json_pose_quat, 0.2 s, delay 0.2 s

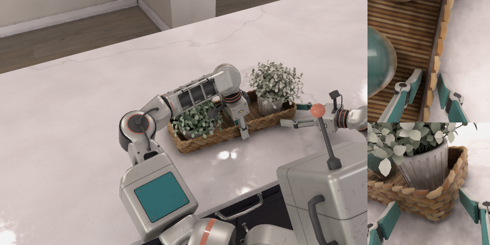R 834 162 30, 27 90 -34, 96 -29 -1, 100. L 699 315 27, 19 -21 -96, -76 -66 -1, 31. Camera -267 152 943, 69 28 -67, 34 -94 -4
{"right": {"position": [0.834, 0.162, 0.030], "rotation": [0.344, -0.658, -0.488, -0.458], "gripper": 0.100}, "left": {"position": [0.699, 0.315, 0.027], "rotation": [0.055, 0.901, -0.411, 0.130], "gripper": 0.031}}

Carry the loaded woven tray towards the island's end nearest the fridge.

{"right": {"position": [0.835, 0.161, 0.030], "gripper": 0.058}, "left": {"position": [0.700, 0.313, 0.024], "gripper": 0.000}}
